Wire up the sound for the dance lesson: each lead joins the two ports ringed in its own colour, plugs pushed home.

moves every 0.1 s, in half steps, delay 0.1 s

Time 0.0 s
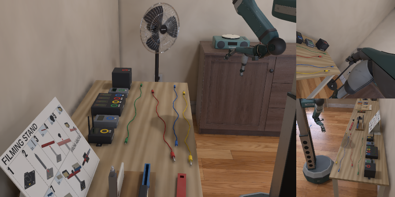C522 R608609624470588536450453573096t515488623i521606624m504606625e603513637

hold
B500500497
B500500488
B500500474
B500500461
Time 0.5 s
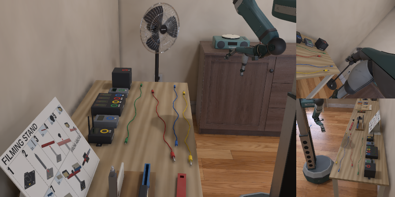C522 R609609625471588536452453574096t515488623i521606624m504606625e604513638

B500500449
B500500440
R502500502 B500500431
B500500425
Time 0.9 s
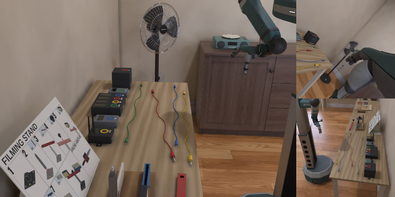C522 R617609633477588540464453581096t515488623i521606624m504606625e614513646

B500500421
R500500500500500500500 B500500419
B500500419
B500500421
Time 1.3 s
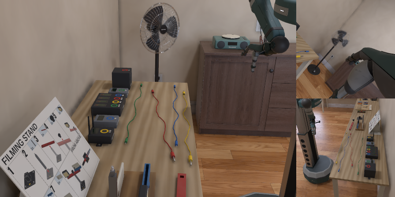C522 R633609643486588545483453587096t515488623i521606624m504606625e631513656

B500500426
B500500433
B500500442
B500500452
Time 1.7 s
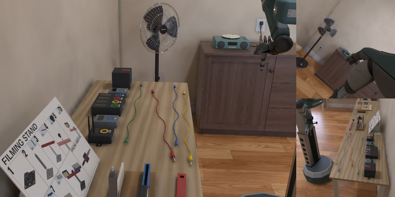C522 R648609649496588547501453589096t515488623i521606624m504606625e650513662

B500500463
B500500476
R498500500 B501500490
B508500498
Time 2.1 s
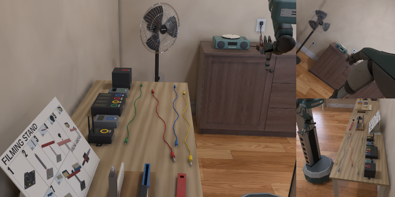C522 R655609651500588547510453588096t515488623i521606624m504606625e660513663

B522500501
R496500500 B539500501
B550500500
B554500500
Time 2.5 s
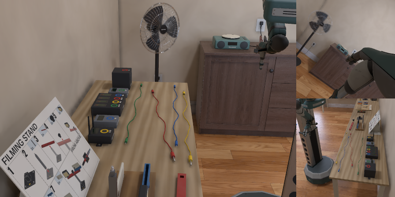C522 R646609655500588547509453588096t515488623i521606624m504606625e653513667

R500500500500500500500 B550500500
B539500500
B523500500
hold
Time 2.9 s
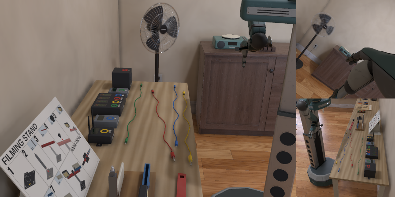C522 R628609664500588547509453588096t515488623i521606624m504606625e635513676

hold
hold
hold
hold
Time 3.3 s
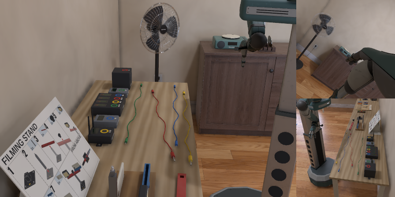C522 R629609664500588547510453588096t515488623i521606624m504606625e633513677

hold
hold
hold
Ri499500500m500493500
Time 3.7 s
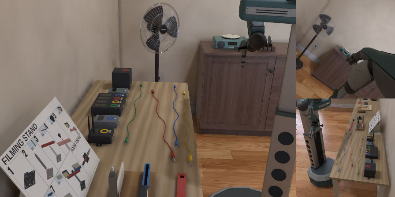C522 R628609664500588547509453588096t515488623i521606624m504606625e633513677

Ri497500500m500467494
Ri495500500m501445473
Ri495500500m502450457
Rm502473461
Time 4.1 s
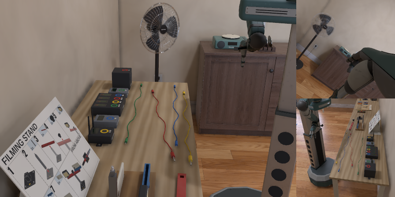C522 R628609664500588547509453588079t515488623i517605624m505560609e633513677

hold
Rm500498492
Rm500499494
hold
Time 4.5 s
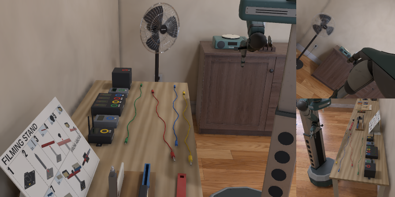C522 R628609664500588547509453588072t515488623i515605624m506544578e633513677

hold
hold
hold
R484506508498496502500t500511501i500484500
R466512517498490506500t500512501i500483498
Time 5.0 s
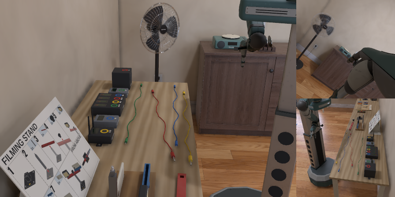C522 R628609664500588547509454588071t515488623i515605624m506543574e633513677

R446516523496484508500t500513501i500485495
R430518525496480510500t500510496i501486483
R414520528494476512500t500511490i501488486
R400522528492472512500t500512483i501491490
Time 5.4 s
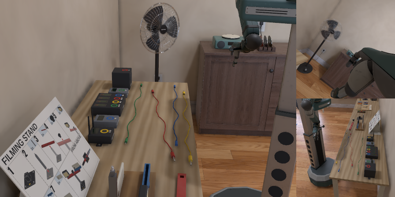C522 R616613669489589544501456590041t515505623i516579613m506543574e622511677

R392520522490472512500t501510486i501493498
R388518516490472510500t501511491
R388516506490474510500t499502500i500497499
R388514500490474510500t501511497i502488495m500500498
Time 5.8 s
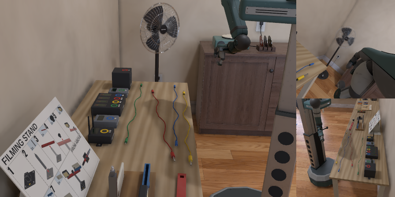C522 R594617673474590534487461591023t516519607i517571608m506543574e602506674

R388510492488474508500t500503499i500499500m500500501
R388508486488476508500m500500501
R388506478488476508500t500499500
R389506472490476506500
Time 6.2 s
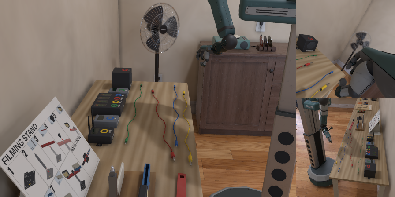C522 R571619671463590522473467591018t516523606i517569607m506543574e584501666

R391502466490476506500i500501500
R393500460488478506500
R395500454488478504500
R399498448488478504500
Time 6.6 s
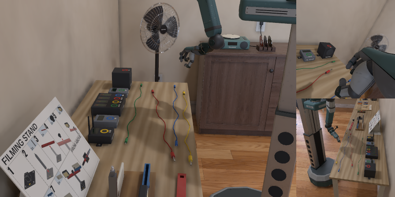C522 R548620664457590509460473587018t517523606i517570608m506543574e570497655

R403496442490480502500
R405494438490480502500
R409494432490480502500
R411494426490480502500
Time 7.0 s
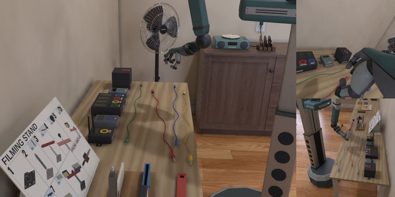C522 R528619652456589496448478582018t517523606i517570608m506543574e559493643

R415492422490480500500
R420490417488482500500
R424488413490482500500
R428488411490482500500
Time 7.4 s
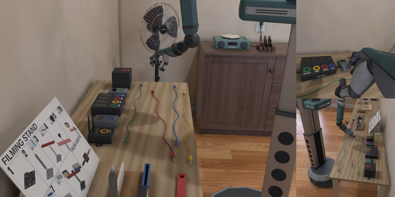C522 R511618636456588483437484576018t517523606i517570608m506543574e551490629

R432486407490482498500
R438486405490482498500
R442484401492482498500
R448486399492484498500
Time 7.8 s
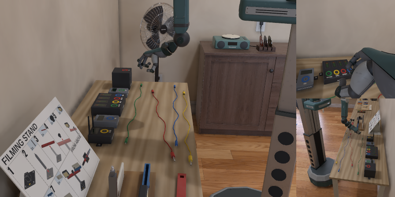C522 R498615617460588472428489568018t517523606i517570608m506543574e546486615

R452484397490484498500
R456482395492484498500
R462480391492484496500
R468482391492484496500
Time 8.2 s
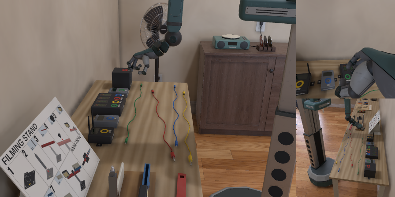C522 R488612596465586463420494560018t517523606i517570608m506543574e544483602

R474482398494486496500
R478482408494486498500
R487486424494490498500
R491490440496492498500
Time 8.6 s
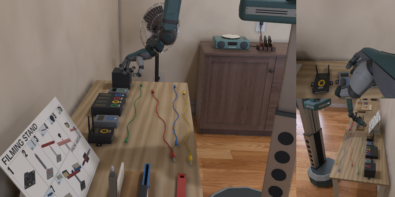C522 R483608576472585456415498552018t517523606i517570608m506543574e545480590

R495494464
hold
hold
hold
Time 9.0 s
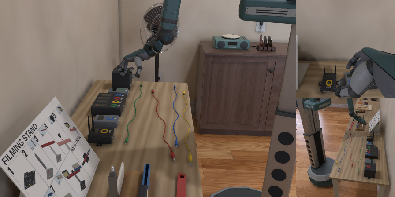C522 R482607570474585454413500550018t517523606i517570608m506543574e545479585

hold
R500508500e500508500
R500518500e500518500
R500530500e500530500
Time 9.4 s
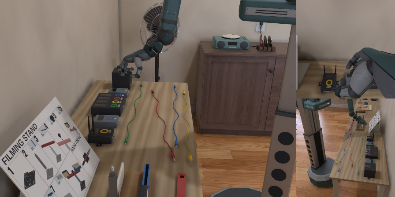C522 R482608570474585454413500550018t517523606i517570608m506543574e545480585

R500538500e500538500
R502546500e500546500
R500554500500500500500e498552500
R500550500e498550500
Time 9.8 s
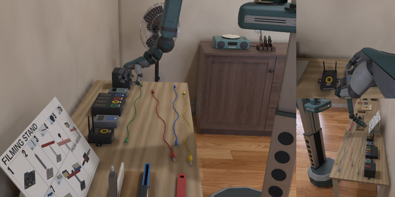C522 R482617570474585454413500550018t517523606i517570608m506543574e545488585

R500544500e500544500
R502544500e500544500
R500542502e500542500
R500538502e500538500
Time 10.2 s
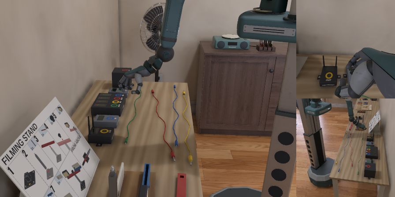C522 R482627570474585454413500550018t517523606i517570608m506543574e545498585

R500536500e500536500
R500538500e500538500
R500540500e500540500
R500540500e500540500
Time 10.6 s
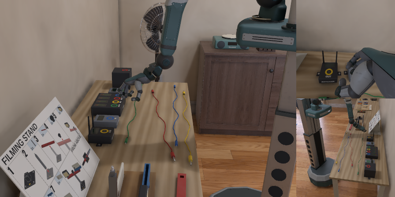C522 R482635570474585454413500550018t517523606i517570608m506543574e545506585

R500538500e500538500
R500534500e500536500
R500536500e500536500
R500534500e502534500
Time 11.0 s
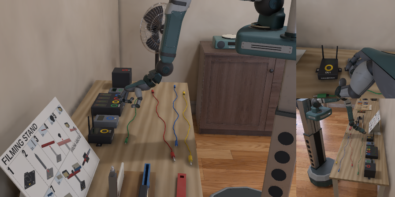C522 R482642570474585454413500550018t517523606i517570608m506543574e545514585

R502542502e500542500
R502542502e500540500
R500540500e500540500
R498540500e500540500
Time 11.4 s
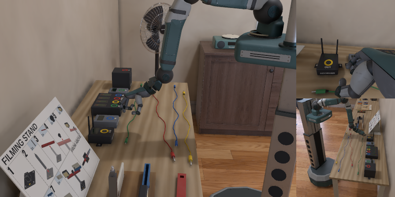C522 R482651570474585454413500550018t517523606i517570608m506543574e545522585

R500538500e500538500
R500536500e500536500
R500536500e500536500
R500536500e500536500
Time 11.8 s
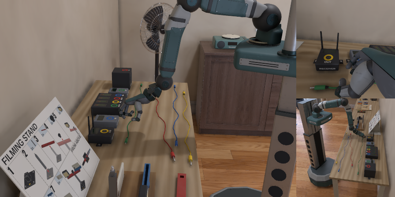C522 R482658570474585454413500550018t517523606i517570608m506543574e545530585

R500534500e502534500
R500534500e502534500
R502532500e502532500
R500524500e502524500
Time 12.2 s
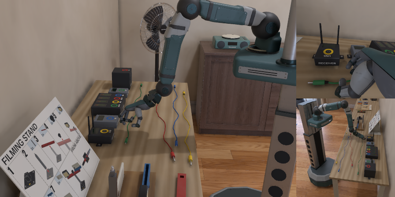C522 R482666570474585454413500550018t517523606i517570608m506543574e545537585

R500512500
hold
hold
hold
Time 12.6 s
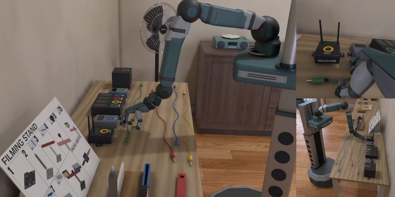C522 R482668570474585454413500550018t517523606i517570608m506543574e545540585

hold
R498506486500498500500
R495510470500494500500
R493514456500492500500
R493516450500490500500
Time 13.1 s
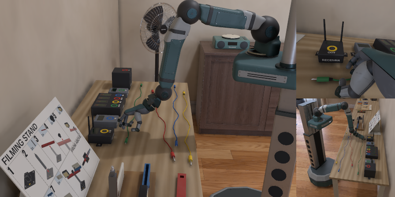C522 R481669566475585453412500547018t517523606i517570608m506543574e545541583

R493518450500490500500
R493520458500492500500
R495522470
R498520484500498500500
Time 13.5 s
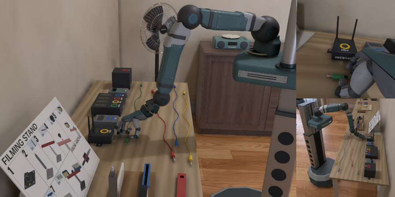C522 R480673557478585452409500542018t517523606i517570608m506543574e545546578

R502514494
R500504498
hold
R500500500500500500500
hold
R500502500
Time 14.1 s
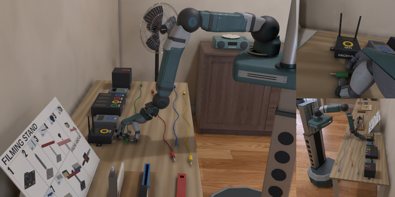C522 R480675555478585452409500541018t517523606i517570608m506543574e545549577

R498504500
R496506500
R496508498
R500500500
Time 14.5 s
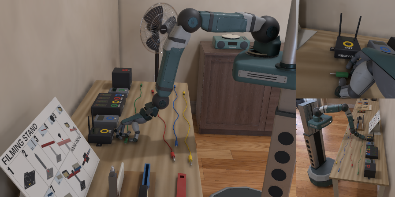C522 R479676555478585452409500541018t517523606i517569607m506543574e545549577

R502500500
Rt500500501
hold
hold
